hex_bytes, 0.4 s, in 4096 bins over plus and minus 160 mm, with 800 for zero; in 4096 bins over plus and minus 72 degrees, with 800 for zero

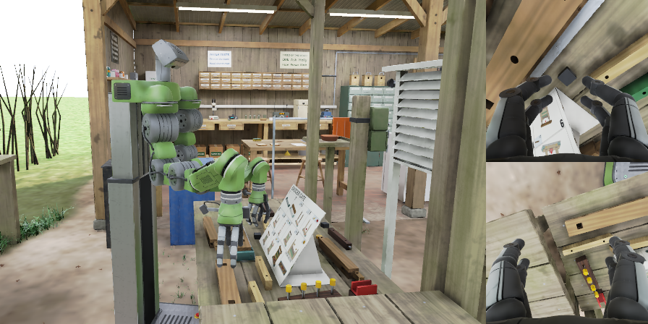R -31 450 1049, 0 100 0, 13 0 99, 126, tips 18 -74 147, 18 74 147, -18 74 147, -18 -74 147. L 74 582 1703, 0 100 0, 65 0 76, 46, tips 18 30 146, 18 -32 146, -18 -32 146, -18 31 146. Base. Camera 1364, 0 18 98, 100 -1 0

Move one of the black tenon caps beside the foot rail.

800800800800800800000800800800800800800800800800800800800800800800800800800CC68007447D48008E77C98008E77C98007107C9800800800
